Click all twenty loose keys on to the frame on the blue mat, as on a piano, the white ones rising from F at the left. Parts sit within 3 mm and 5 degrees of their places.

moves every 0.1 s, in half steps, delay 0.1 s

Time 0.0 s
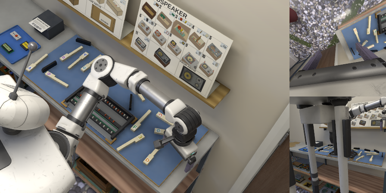C553 R545790405499600500442500582110e484752467

hold
B500502502
B501508508
B503517516
B504526524
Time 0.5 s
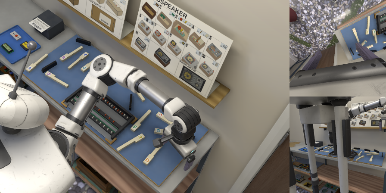C553 R544790408499600500441500581110e482752468

B505533530
B505537535
B505540538
B505541539
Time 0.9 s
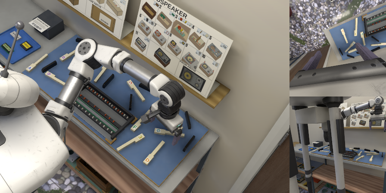C553 R533790433499600500435500576110e468752486

B505540538
B505537535
B505531530
B504524523
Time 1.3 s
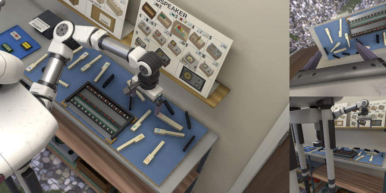C553 R517790461500600500427500569110e446752507

B502516516
hold
hold
hold
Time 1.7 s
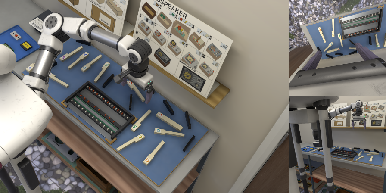C553 R510790471500600499425500566110e436752516

hold
hold
hold
hold
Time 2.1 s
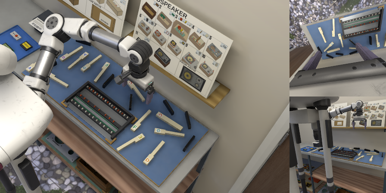C553 R511790471500600500425500566110e436752516

hold
R500506500
R500514500e500514500
R500528500e500528500
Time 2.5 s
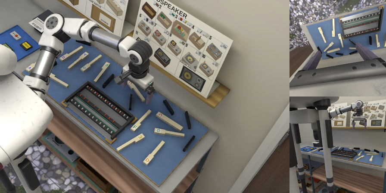C553 R511791470500600500425500566110e436752516

R500538500e500540500
R500546500e500544500
R500556500e499550503
R500550500e498548501
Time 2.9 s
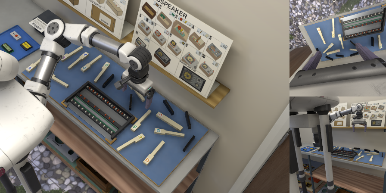C553 R511799470500600500425500566110e436759516

R500548500e500546500
R500544500e500546500
R500546500e500546500
R500544500e500546500
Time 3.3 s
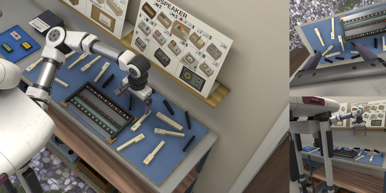C553 R511809470500600500425500566110e436769516

R500546500e500546500
R500546500e500546500
R500546500e500546500
R500546500e500546500
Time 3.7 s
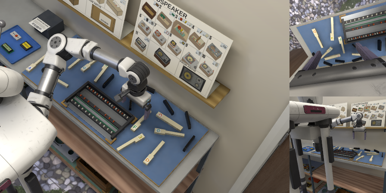C553 R511818470500600500425500566110e436778516

R500544500e500546500
R500546500e500546500
R500546500e500546500
R500544500e500544500
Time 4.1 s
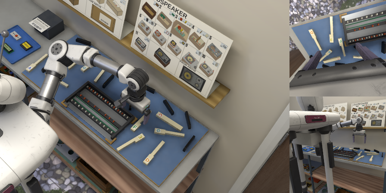C553 R511827470500600500425500566110e436788516

R500542500e500542500
R500540500e500542500
R500536500e499540498
R500528500e501536497
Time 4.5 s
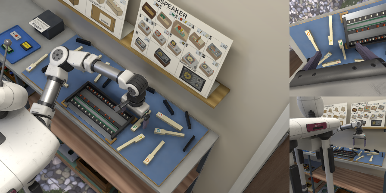C553 R511836470500600500425500566110e436796516

R500516500
hold
hold
hold
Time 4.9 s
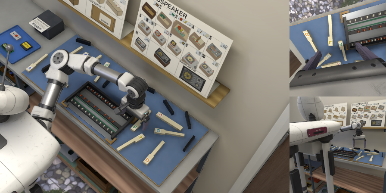C553 R511839470500600500425500566110e436801516

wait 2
R501502502500500500460
R503504505500500500460
R503506505500500500460
R503506505500500500460
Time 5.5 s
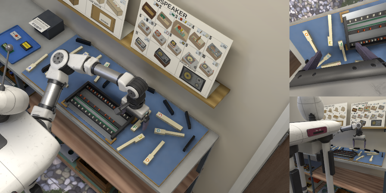C553 R511839471500600500425500566102e436801516

R501504502500500500460
R501502502500500500460
R500500500500500500467
hold
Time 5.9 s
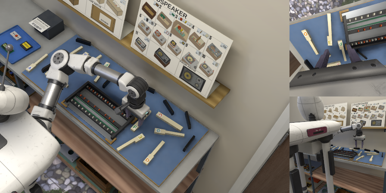C553 R511840472499600500425500566042e436802516

hold
hold
hold
R506512511500500500497
R514526522500498500500
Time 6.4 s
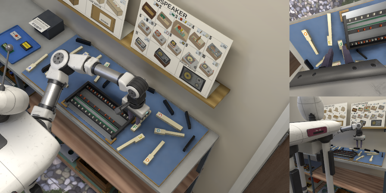C553 R511840472499600500425500566030e436802516

R525546543
R534558557500496500500
R539568566
R538568564502496499500
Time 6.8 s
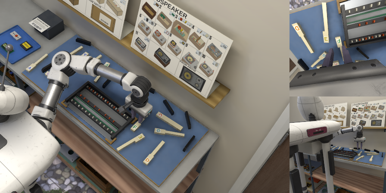C553 R516848479499600499424500565027e437806518

R529554551
R518536534
R510516515
R503506505
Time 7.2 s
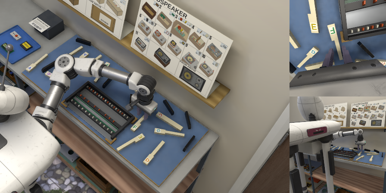C553 R521859489499600500423500563027e438813520

R500500500
hold
hold
R500506500
R500510500
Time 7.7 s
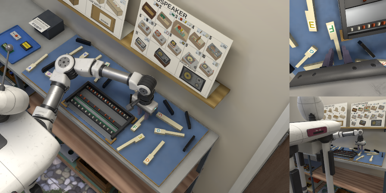C553 R522859490500600500423500563027e438813520

R500520500
R500522500
R500522500
R501514502500500500473
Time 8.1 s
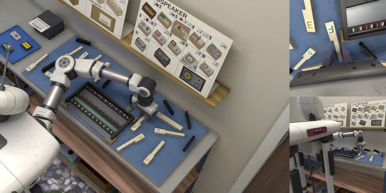C553 R522863490500600500423500563027e438815520

R500508500
hold
hold
hold
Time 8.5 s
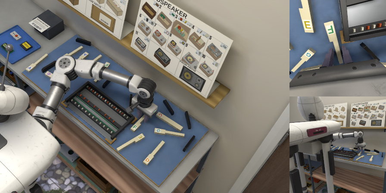C553 R522865490500600500423500563026e438816521

hold
R500498500
R500490500
R498478501
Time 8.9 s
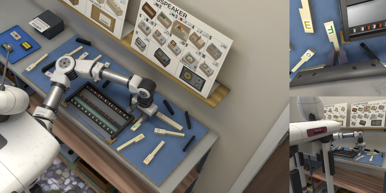C553 R522865490500600500423500563013e438816521

R489460506
R476450510
R448454522
R423468534
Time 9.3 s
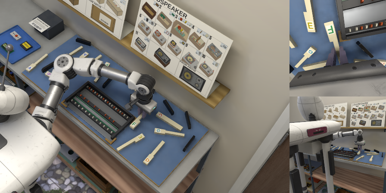C553 R520858491500600500423500563013e436812520

R398484546
R386496550498502501500
R380500551
R380502551e365488487
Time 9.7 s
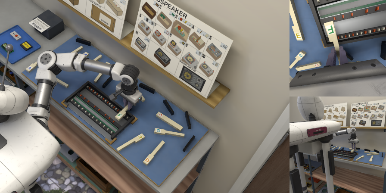C553 R499853500500600500423500564013e410814524

R378500552501502502500e364484476
R378500552e370498471
R380500551e376508465
R383504552e378494451
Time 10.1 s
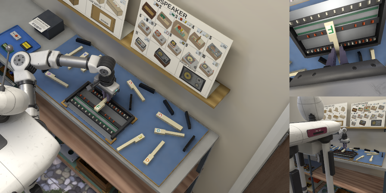C553 R477853509500600500424500565013e390812520

R390504548e390498449
R400510541499502503500e409514455
R426512532e436520468
R454512520e459500474
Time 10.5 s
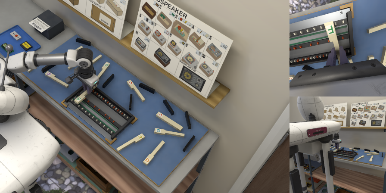C553 R455854519500600500424500565013e367813511

R480506508e480488483
hold
hold
R501500502
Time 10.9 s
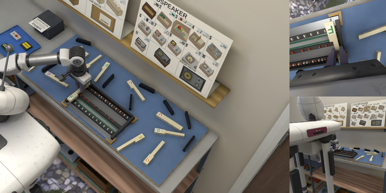C553 R449856521500600500424500565013e362813507

hold
R500502500
R500504500
R498508501
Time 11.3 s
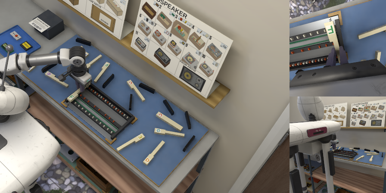C553 R449856522499600500424500565013e362813508

R498514501
R500518500
R500518500
R500514500
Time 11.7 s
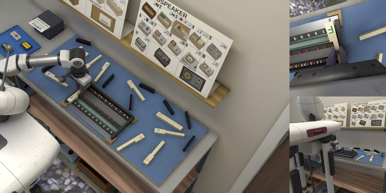C553 R449859522499600500424500565013e362814508

hold
hold
R500502500500500500510
R500502500500500500504
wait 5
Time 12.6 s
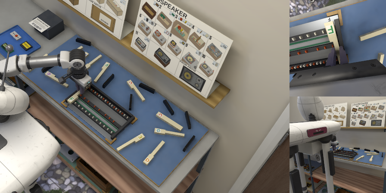C553 R449860522499600500424500565013e361815508

hold
hold
hold
R500490500
R501480497
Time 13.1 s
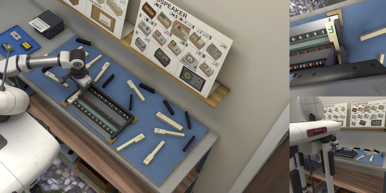C553 R449860522500600500424500565016e362815508

R505480488
R509492479
R509504482
R504512491
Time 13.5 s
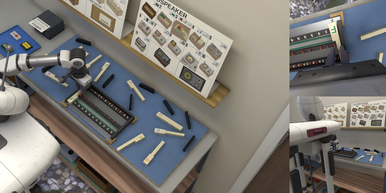C553 R450857520499600500424500565017e362813508

R501518497
R499520498
hold
R500514500
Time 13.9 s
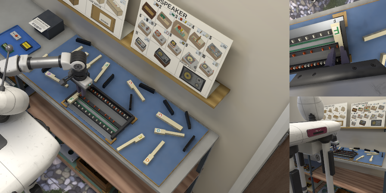C553 R450859518500600500424500565017e362814508

R500514500497500499500
hold
hold
R500500500
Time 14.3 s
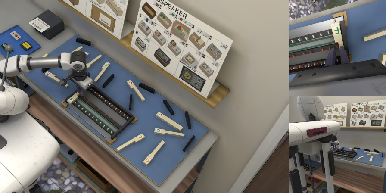C553 R450859518500600500424500565017e362814508

R500488500498498501500
R501486506498488501500
R501488515498476501510
R504494529496452500500
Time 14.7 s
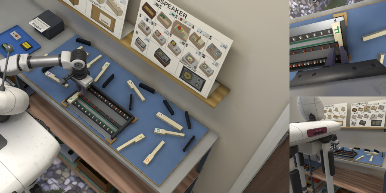C553 R451857519499600499421500561017e363813508

R508496541494430501500e515470499
R511498551492414502500
R509500556492408502500
R510500558493406499500
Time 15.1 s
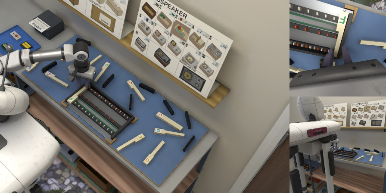C553 R452857528499600494401500517027e366808508

R509500556493404499500
R509500556492404497500
R510502558494404497500e507512510
R510504558495404494500e505514509
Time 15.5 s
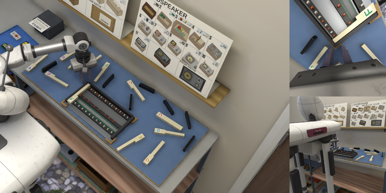C553 R454857539505599489412500452027e369805509

R512504557495404494500e502504504
R510502558496404493500
R510502558496404493500e501502502
R509504556498404492500e497514504
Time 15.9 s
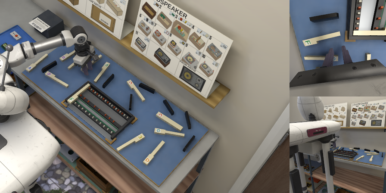C553 R456858551515599493460500408027e370806510

R509504556500404491500
R510502558503404492500e502496499
R510502558503404492500e507502505
R511504555503408492500e512498505
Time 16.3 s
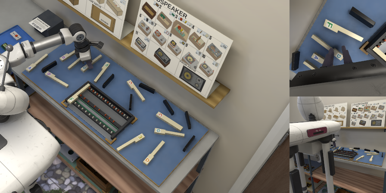C553 R458858562521598505526500403027e370806510

R508504550505414493500e515498508
R506500537504434495500e512508510
R504500525503456496500e509510509
R502502512502478499500e507504505
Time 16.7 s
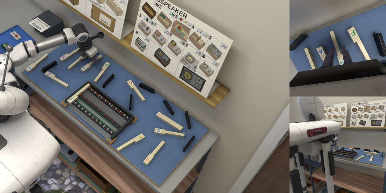C553 R460859571519596518571499429027e373807512

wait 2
R500500500
hold
R501502502
R501508502502500499500
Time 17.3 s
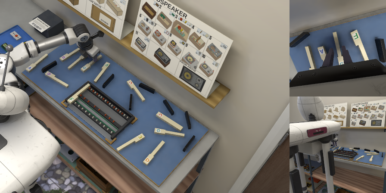C553 R460859572518596520575500434027e374808513

R504516503
R504524503
R503524501
R500522500
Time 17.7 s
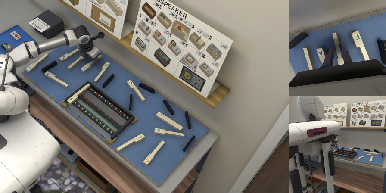C553 R461863573518596521575500434027e374809513

R500512500
hold
hold
R500500500498500501474
hold
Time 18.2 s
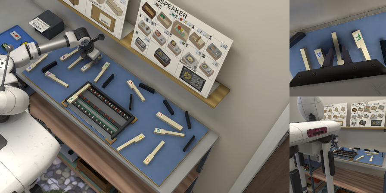C553 R461865573518596521575500434027e373810513

hold
hold
hold
hold
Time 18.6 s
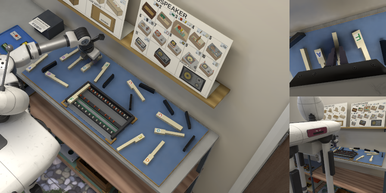C553 R461865573518596520575500434012e374810514

R500498500
R498492496
R499484489
R497472468
R494466445
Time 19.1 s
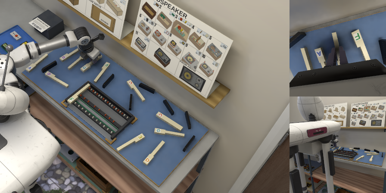C553 R461863572518596520575500434011e373809513

R491464419e461488473
R489468402e458502475
R488474391e455498469
R487480385e456486464
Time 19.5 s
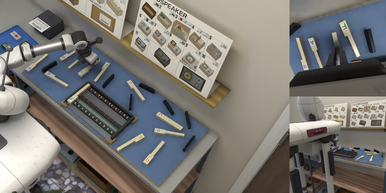C553 R459856557518596521575500434011e367807508

R487488380
R487496380e463504472
R489504388499498498500e468528485
R489510402
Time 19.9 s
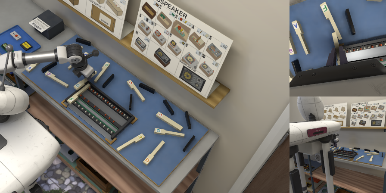C553 R456853531518596521575500434011e357807501

R493512429
R496512457498500501500
R499508480
hold
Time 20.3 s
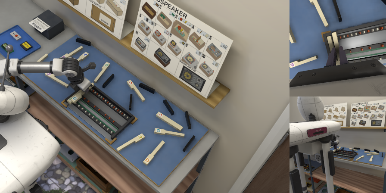C553 R455855519518596521576500435011e355807499

hold
hold
R500504500
R500508500
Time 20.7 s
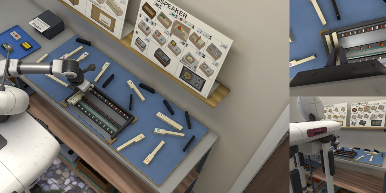C553 R455856518518596521576500435011e354808499

R500514500
R500518500
R500520500
R500518500
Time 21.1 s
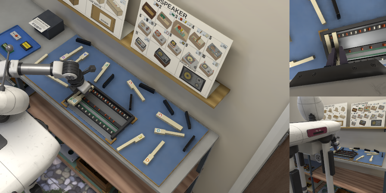C553 R454859518518596521576500435011e354808499

R501518502
R501518502
R501518502
hold
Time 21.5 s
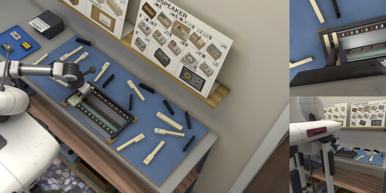C553 R455860518518596521576500435011e354809500

hold
R500510500500500500510
R500504500500500500504
R500502500
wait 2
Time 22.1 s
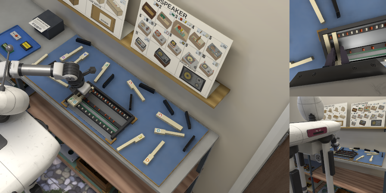C553 R455861518518596520575499434021e354809500

hold
hold
hold
R500486500
R498476501
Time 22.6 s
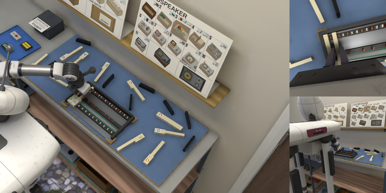C553 R455861518518596521576500435015e354809500

R491476509
R480486517496498502511
R454494537495498503500
R432496556494498505500
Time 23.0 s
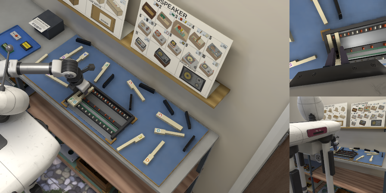C553 R453857520518596520576499435015e353809498

R414500569490496507500
R406502576489496510500
R402504580491496509500
R400504581491496509500
